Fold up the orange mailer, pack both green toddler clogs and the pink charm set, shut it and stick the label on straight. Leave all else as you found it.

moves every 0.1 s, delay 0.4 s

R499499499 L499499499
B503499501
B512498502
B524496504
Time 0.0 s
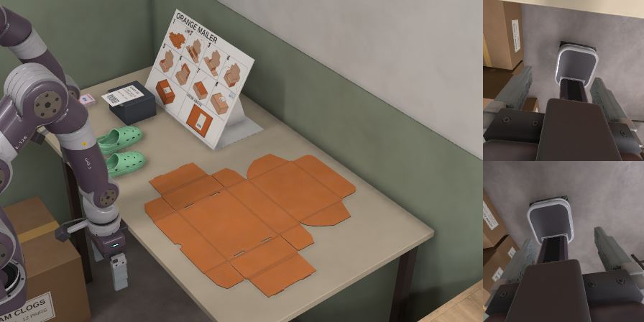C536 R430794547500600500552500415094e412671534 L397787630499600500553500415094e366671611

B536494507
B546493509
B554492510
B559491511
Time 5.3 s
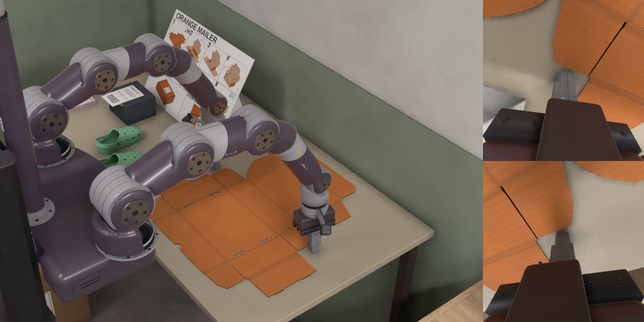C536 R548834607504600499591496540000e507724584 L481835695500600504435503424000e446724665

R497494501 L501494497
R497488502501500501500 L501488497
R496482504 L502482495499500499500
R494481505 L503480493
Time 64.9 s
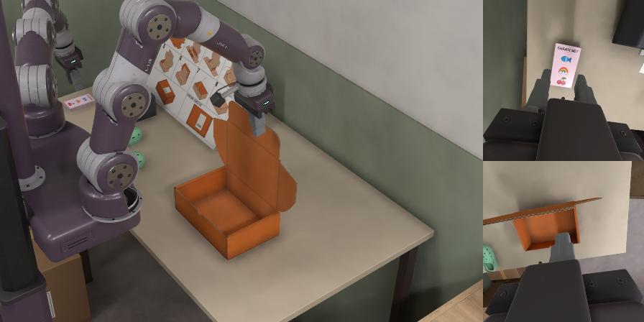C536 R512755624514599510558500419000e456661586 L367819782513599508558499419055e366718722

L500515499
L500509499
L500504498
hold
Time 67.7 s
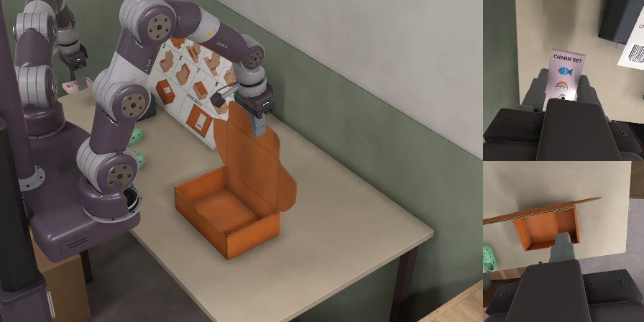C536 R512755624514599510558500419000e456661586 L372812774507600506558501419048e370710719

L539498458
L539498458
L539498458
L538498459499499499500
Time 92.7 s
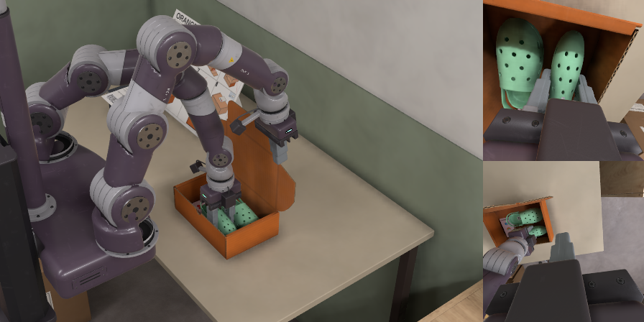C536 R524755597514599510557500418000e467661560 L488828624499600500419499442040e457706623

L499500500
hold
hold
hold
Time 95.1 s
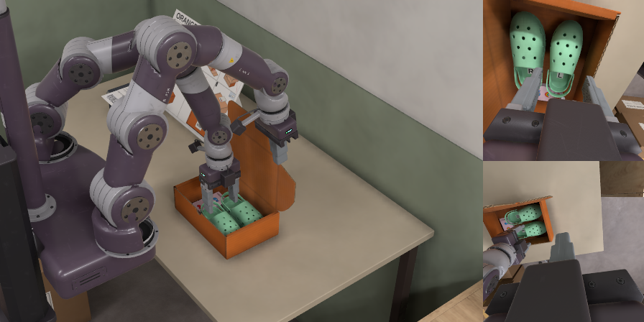C536 R524755597514599510557500418000e467661560 L486811628502600498419500442066e451693626

R490500545 L468506540496500497500
R490500546 L475509531497500498500
R490500545501499500500 L487510515
R491499544 L495510502
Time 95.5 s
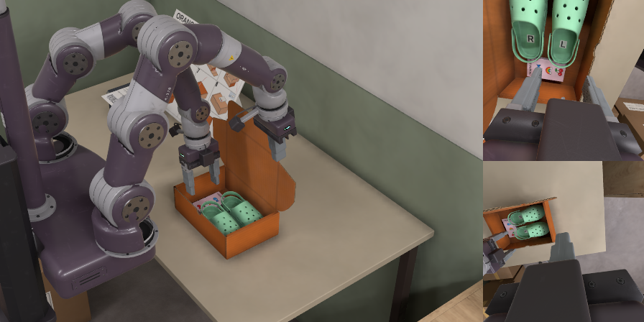C536 R523755602514599510557500418000e467661562 L474810643507599490419500442066e442689640

R492499544 L499508498
R491500544 L500505499
R490500545501499500500 L500504500
R492500535 L499504500
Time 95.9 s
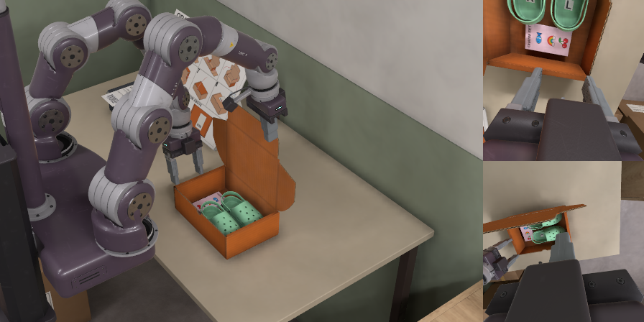C536 R519755622514599509557499418000e469665572 L464813656511598485419500442066e436692650

R497500518
R500499505
hold
hold
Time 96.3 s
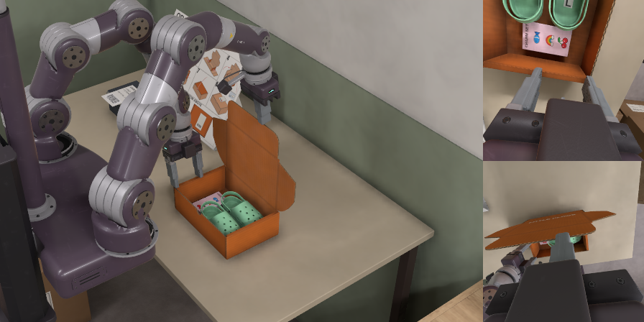C536 R516756641514599509558499419000e470672584 L464815656510598486419500442066e437694651

hold
hold
hold
R500499500
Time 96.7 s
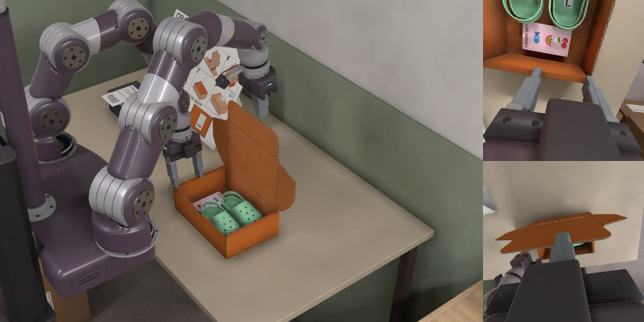C536 R515756645514598510558500419000e471674587 L464815656510598485419500442066e436694651

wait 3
R498504497
R496508495
R492509492
R488508491
R484509488
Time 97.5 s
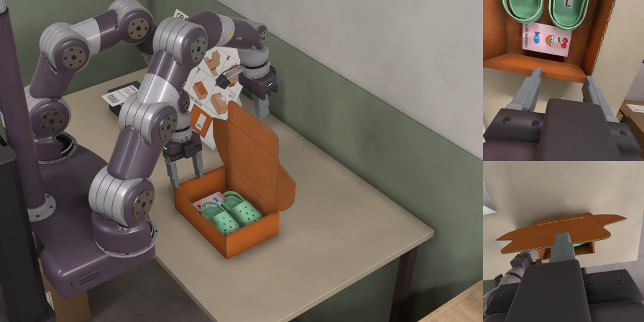C536 R516756645514598510558500419000e471674587 L464815656510598485419500442066e436694651

R481511486
R481515486
R482520486
R484527487
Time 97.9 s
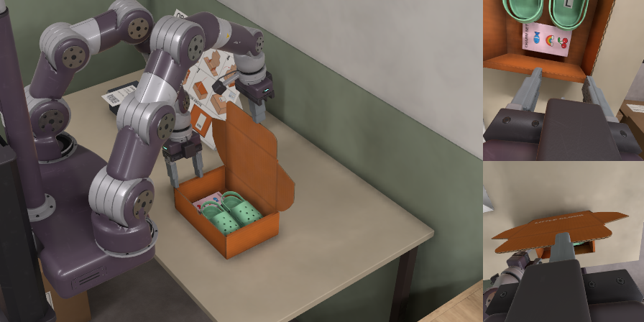C536 R513758643515598511558500419000e469672585 L464815656510598485419500442066e437694651

R487531489 L500504500
R489531491
R491531492
R497530497
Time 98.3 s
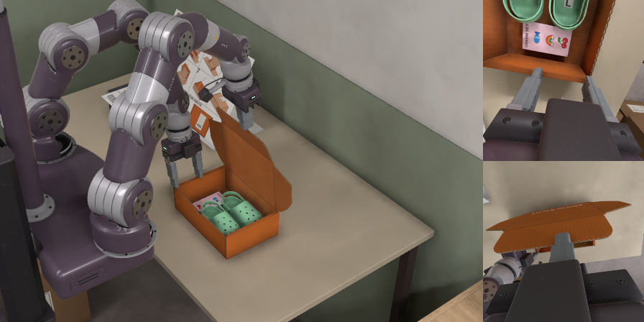C536 R505760637515598511558501419000e465668581 L464815656510598486419500441065e437694651

R503529501
R508527505
R508520505499501500500
R501495500498501501500
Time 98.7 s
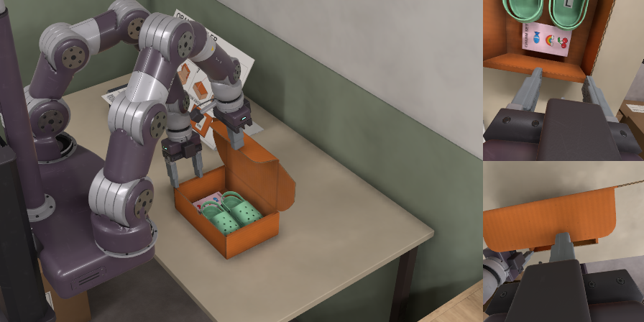C536 R500773633514598511558501419000e465670583 L464815656510598485419500441065e437694651

R494470495498500502500 L500502500
R497454498e492488489 L500494500e502494500
R508453502499498501500e495486484 L499484502
R526467496500489498500 L495476515502498501500
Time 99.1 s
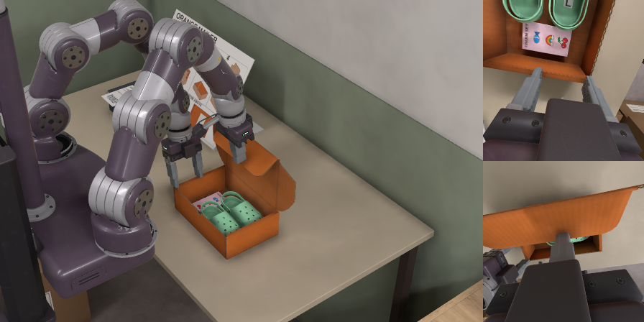C536 R502783635514599510558500419000e469676589 L464815656510598485419499441065e437694651

R540484487499479496500 L491473529504496502500
R546498485497473497500 L491473536506494503500
R547506488496471498500 L494472538506494503500
R547510490496471498500 L503473537506494503500
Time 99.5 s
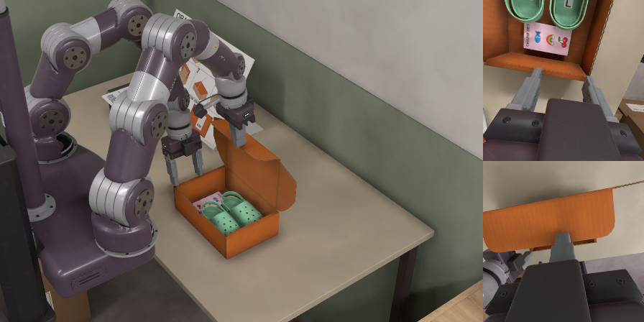C536 R502768635512599508559500419000e466670583 L464812656510598486419500441066e436691651

R545512492496472498500 L512473535506494503500
R538522493495472499500 L520474532506493503500
R529533495495474500500 L523476528506494502500
R518543497496477501500 L516485517
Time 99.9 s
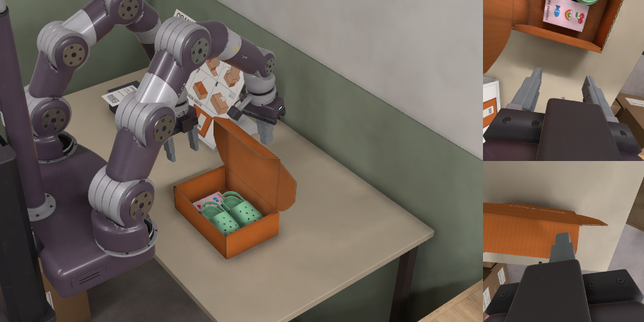C536 R520765630512599509583495445000e474672581 L461801670508599493423502436066e430682654

R509545499496481502500 L506494506502499501500
R502530500498488501500
R499511500
hold
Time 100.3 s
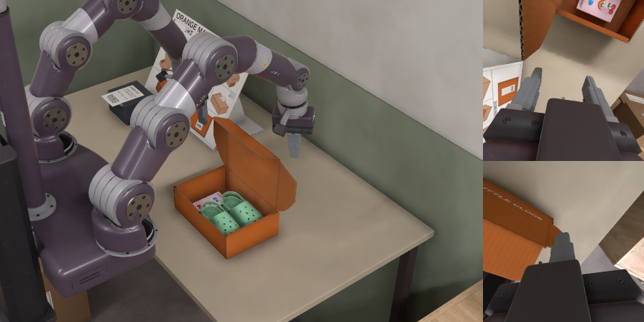C536 R536775627508600506598493483000e486682584 L468790684505600502429504429066e430680654

R499499499
hold
hold
L500500499
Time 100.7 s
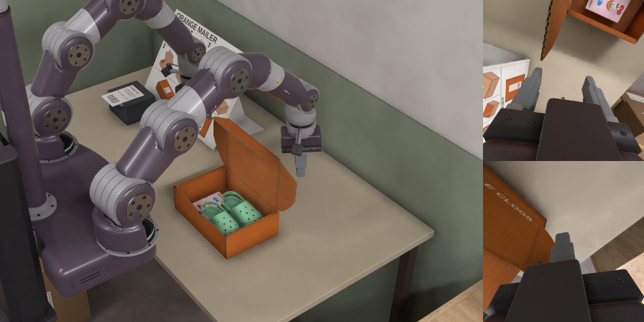C536 R539788627505600504600495501000e492691587 L470789686504600503430505429066e430680654

R500499499 L500500499
hold
hold
hold
